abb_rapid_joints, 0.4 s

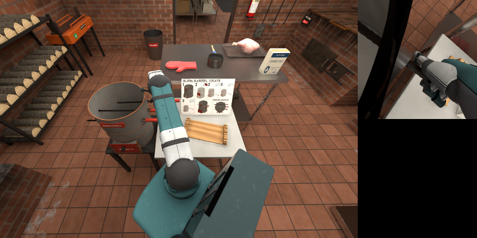R joints 37 67 61 52 21, 559 -341 843, -32 51 -80, 42 -67 -60, 0, tips 64 96 79, 23 46 55, 5 45 54. Torso joints 686. Base. Head -53 53. Camera -14 113 1630, 37 -48 -79, -79 -61 0
MoveAbsJ [36.8,67.1,60.9,52.1,21.0], vmax, fine, tool0;
g_MoveTo 0.0;
Set_thumb [64.2,96.1,79.0];
Set_index [22.9,45.9,55.5];
Set_middle [5.0,45.1,53.9];
Set_torso [686.2];
Set_base [0.0,0.0,0.0];
Set_head [-52.6,52.5];

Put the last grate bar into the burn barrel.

MoveAbsJ [36.8,67.0,60.9,52.1,21.2], vmax, fine, tool0;
Set_thumb [63.5,95.6,79.2];
Set_index [22.4,60.0,89.9];
Set_middle [5.0,62.2,94.2];
